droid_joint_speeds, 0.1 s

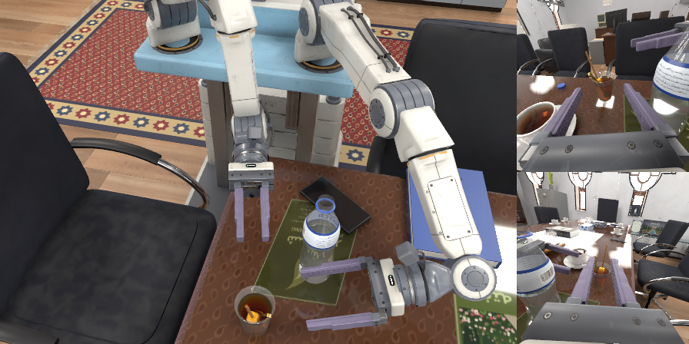R joints -43 52 114 -151 72 -7, 797 140 913, 96 26 -11, 26 -97 0, 30. L joints 30 85 37 72 95 55, 859 251 857, 25 -94 -21, -97 -26 0, 80. Torso joints 641. Camera 1204 247 1501, -67 -16 -72, -23 97 0

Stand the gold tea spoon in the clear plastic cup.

done
